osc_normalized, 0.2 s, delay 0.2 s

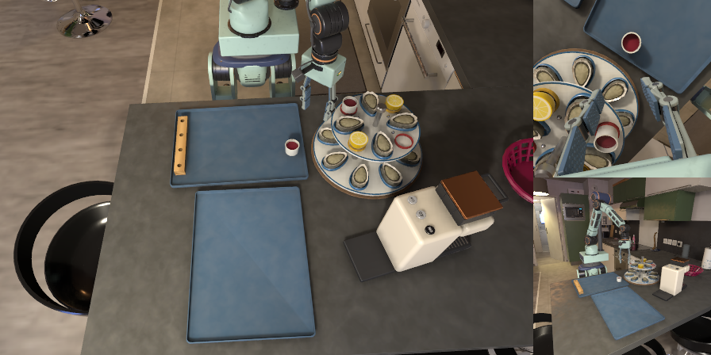R 433 182 178, 0 1 -100, -66 -75 0, 61. Base. Camera 1168 11 973, -54 2 -84, 5 100 -1

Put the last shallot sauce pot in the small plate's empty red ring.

[0.041, -0.116, -0.209, -0.008, -0.005, -0.001, 0.11, 0.000, 0.000, 0.000]
